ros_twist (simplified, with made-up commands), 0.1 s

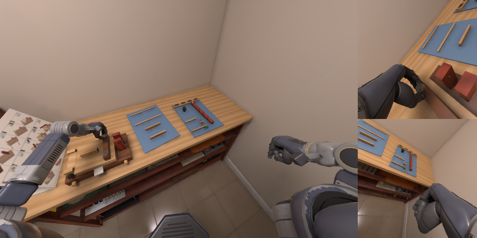R 304 -389 262, -1 0 -100, 100 1 -1, 0, tips 21 44 80, 17 48 124, 6 44 75, -10 40 66, -22 38 59. L 578 408 119, 1 0 -100, -100 2 -1, 17, tips 21 -30 124, 22 -65 126, 7 -60 124, -10 -43 56, -22 -41 51. Base. Camera 114 -6 701, 70 -6 -72, -9 -100 0

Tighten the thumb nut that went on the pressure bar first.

right_twist: {linear: {x: 0.000, y: 0.000, z: 0.000}, angular: {x: 0.00, y: 0.00, z: 0.00}}
right_gripper: {position: 0.000}
right_thumb: {thumb_x: 0.000, thumb_y: 0.000, thumb_z: 0.000}
right_index: {index_x: 0.000, index_y: 0.000, index_z: 0.000}
right_middle: {middle_x: 0.000, middle_y: 0.000, middle_z: 0.000}
right_ring: {ring_x: 0.000, ring_y: 0.000, ring_z: 0.000}
right_little: {little_x: 0.000, little_y: 0.000, little_z: 0.000}
left_twist: {linear: {x: 0.000, y: 0.000, z: 0.000}, angular: {x: 0.00, y: 0.00, z: 0.00}}
left_gripper: {position: 0.002}
left_thumb: {thumb_x: -0.014, thumb_y: 0.006, thumb_z: 0.001}
left_index: {index_x: 0.000, index_y: 0.000, index_z: 0.000}
left_middle: {middle_x: 0.000, middle_y: -0.013, middle_z: 0.011}
left_ring: {ring_x: 0.000, ring_y: 0.000, ring_z: 0.000}
left_little: {little_x: 0.000, little_y: 0.000, little_z: 0.000}
cmd_vel: {linear: {x: 0.000, y: 0.000}, angular: {z: 0.00}}
